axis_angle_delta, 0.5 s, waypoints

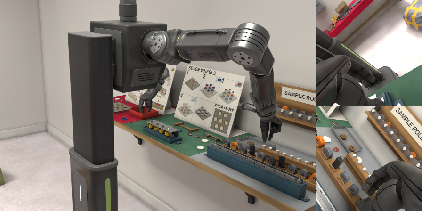R 401 -379 151, 0 0 -100, 96 29 0, 16, tips 12 25 104, 20 54 105, 5 54 106, -8 33 55, -18 33 50. L 347 315 100, 0 -1 -100, 99 17 0, 28, tips 12 -19 105, 20 -60 105, 5 -60 105, -8 -34 55, -19 -34 49. Base. Camera -705 -1219 640, 57 78 -27, 81 -59 1

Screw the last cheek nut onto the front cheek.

right position: 0.0 0.1 0.0; gripper: 1.6; thumb: 0.0 0.0 0.0; index: 0.0 0.0 0.0; middle: 0.0 0.0 0.0; ring: 0.0 0.0 0.0; little: 0.0 0.0 0.0
left position: -0.1 10.1 -4.6; rotation: 0.00 0.01 1.00 51.9; gripper: 2.8; thumb: 0.0 0.0 0.0; index: 0.0 0.0 0.0; middle: 0.0 0.0 0.0; ring: 0.0 0.0 -0.1; little: 0.1 0.1 0.2
base: 0.0 0.0 0.0
